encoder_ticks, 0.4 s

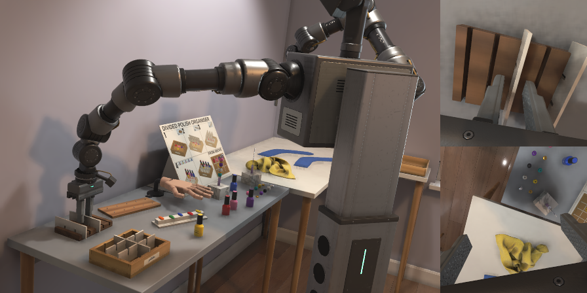R joints 136 2 -137 100 -38 38 -158, 516 -82 387, 0 0 -100, 26 97 0, 110. L joints 17 88 -67 69 -41 14 119, 221 764 41, 0 0 -100, -68 74 0, 24. Torso joints 777. Base. Camera -1186 908 628, 90 -37 -23, -35 -93 10
3595,2067,492,3187,1610,2486,249,110,2242,3049,1282,2827,1578,2211,3403,24,777,0,0,2048

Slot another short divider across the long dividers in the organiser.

3594,2067,492,3187,1610,2486,249,110,2239,3041,1280,2820,1584,2210,3402,24,777,0,0,2048
